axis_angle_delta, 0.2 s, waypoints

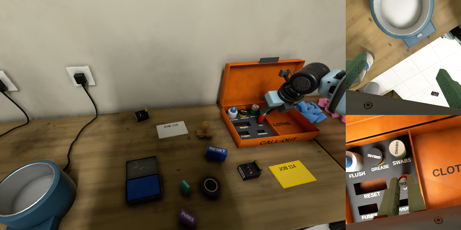R 603 -452 896, 37 -1 -93, -1 -100 1, 13. L 341 379 1051, 0 0 -100, -76 -65 0, 110. Base. Head -9 43. Camera 198 -12 1311, 72 -11 -68, -15 -99 0

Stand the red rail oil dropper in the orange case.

right position: 0.0 0.0 -0.5; gripper: 1.1
